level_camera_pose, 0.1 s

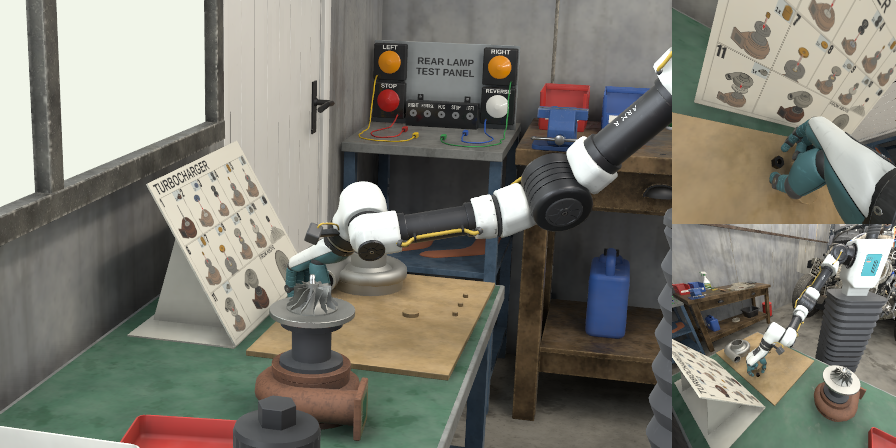R -36 624 1834, 0 100 0, -76 0 65, 21, tips 15 22 124, 15 72 125, 6 44 74, -10 40 66, -22 39 60. Base. Camera 655, 0 25 97, 100 -2 0
R491656709500600500424500565021t500500500i500500500m500500500r500500500l500500500 B500500500

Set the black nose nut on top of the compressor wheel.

R491657709500600500424500565021t499500499
